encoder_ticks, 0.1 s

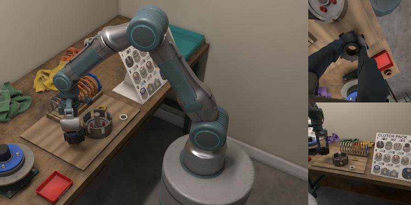R joints -32 29 108 6 45 -29, 457 283 134, -6 4 -100, -83 56 8, 39. Torso joints 167. Base. Camera -407 745 1108, 52 -55 -65, -69 -72 5
1689,2375,3277,2114,2559,1721,39,167,0,0,2048

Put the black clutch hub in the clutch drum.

1733,2334,3281,2108,2600,1704,30,167,0,0,2048
